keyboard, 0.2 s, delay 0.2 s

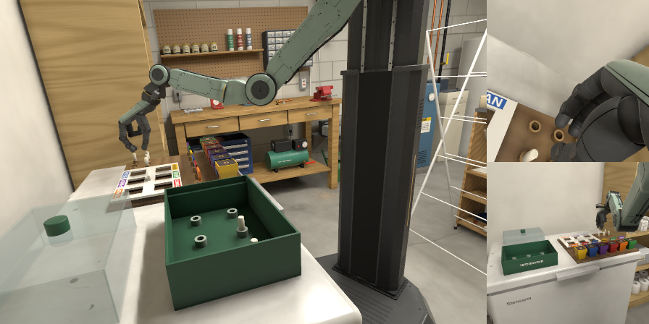R -394 209 939, 1 100 0, -100 1 -6, 18, tips 19 37 149, 31 74 150, 8 75 149, -14 48 80. Base. Camera 297, -2 30 95, 100 8 0

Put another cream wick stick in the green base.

> a13 f7 w17 x1
